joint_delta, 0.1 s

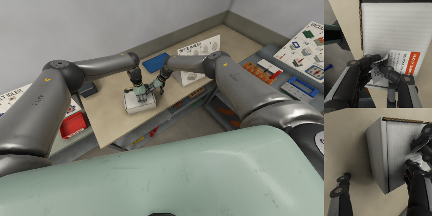R joints 77 11 -117 48 -40 30 44, 637 -41 61, -4 45 -89, -8 89 46, 126, tips 0 -75 145, 23 71 148, 0 74 146, -23 74 146. L joints 81 6 -110 60 -71 8 -30, 568 50 98, -11 -2 -99, 99 8 -11, 5, tips 0 11 142, 23 -3 144, 0 -12 147, -23 -6 145. Torso joints 911. Base. Head -11 62. Camera 119 -13 769, 46 -9 -88, -18 -98 0

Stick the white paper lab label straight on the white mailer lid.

R501493494498494488504500t500500500i500490504m500499501r500498501 L496501499506498498504535t500524503i500483502m500485498r500484502 B500500500
